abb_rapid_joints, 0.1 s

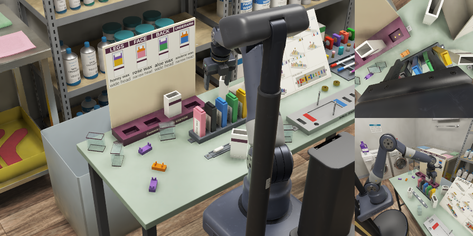R joints 22 36 75 2 59 -10, 556 -197 165, 17 -4 -98, -23 -97 0, 71. Torso joints 510. Base. Camera -764 875 1245, 67 -45 -59, -57 -82 -2
MoveAbsJ [22.4,36.4,75.0,2.0,58.6,-10.1], vmax, fine, tool0;
g_MoveTo 71.5;
Set_torso [509.9];
Set_base [0.0,0.0,0.0];

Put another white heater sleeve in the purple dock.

MoveAbsJ [28.2,34.8,77.1,2.5,58.3,-12.7], vmax, fine, tool0;
